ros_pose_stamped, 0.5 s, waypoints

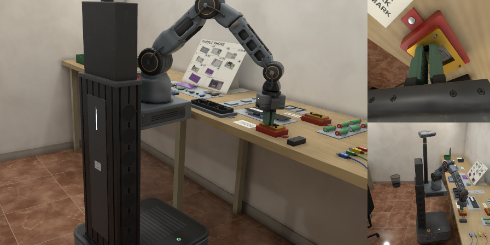R 255 -440 43, 0 -1 -100, 82 -57 1, 7. Base. Camera -895 -1142 422, 67 68 -29, 72 -69 4
pose: {position: {x: 0.2551, y: -0.4404, z: 0.0433}, orientation: {x: 0.886, y: 0.463, z: -0.001, w: 0.004}}
gripper: {position: 0.0071}
base: {forward: 0.0000, left: 0.0000, turn_left: 0.000}

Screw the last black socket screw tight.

pose: {position: {x: 0.2478, y: -0.4249, z: 0.0433}, orientation: {x: 0.995, y: -0.095, z: 0.000, w: 0.002}}
gripper: {position: 0.0000}
